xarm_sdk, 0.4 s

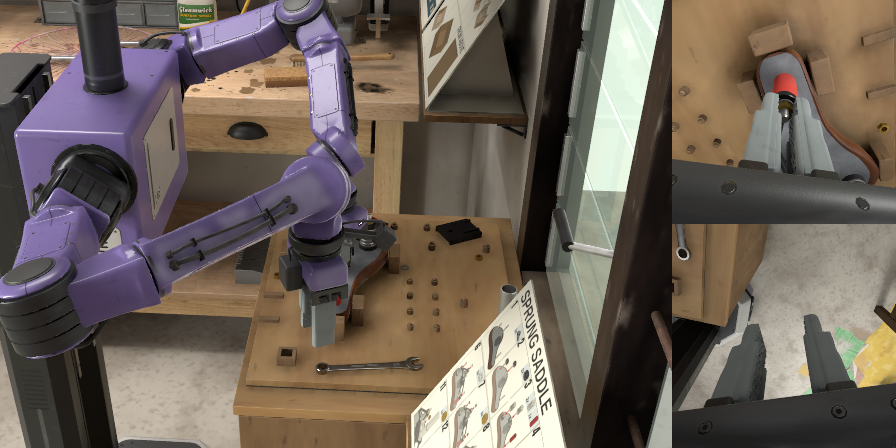R 409 -350 1038, 0 0 -100, 42 -91 0, 34. L 413 -52 922, 0 0 -100, -89 46 0, 12. Base. Camera 490 -1301 1793, -5 85 -53, 100 6 1
right.set_servo_cartesian([408.7, -350.5, 1037.9, 180.0, -0.2, 24.8])
right.set_gripper_position(305)
left.set_servo_cartesian([412.7, -51.9, 922.3, -179.9, 0.1, -117.5])
left.set_gripper_position(108)
base.move(0.0, 0.0, 0.0)

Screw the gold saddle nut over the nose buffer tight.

right.set_servo_cartesian([408.8, -350.5, 1037.8, 180.0, -0.2, 24.8])
left.set_servo_cartesian([412.9, -52.0, 922.4, -180.0, 0.1, -124.1])
left.set_gripper_position(0)
